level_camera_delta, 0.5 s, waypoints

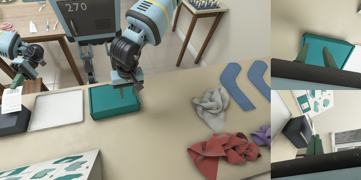R -523 496 374, -8 10 -99, -2 -99 -10, 0. L -19 469 325, 2 100 -5, -97 1 -24, 40. Base. Camera 627, 2 80 60, 100 -2 0

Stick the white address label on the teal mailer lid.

R693497527499498500499 L500500499 B500500500
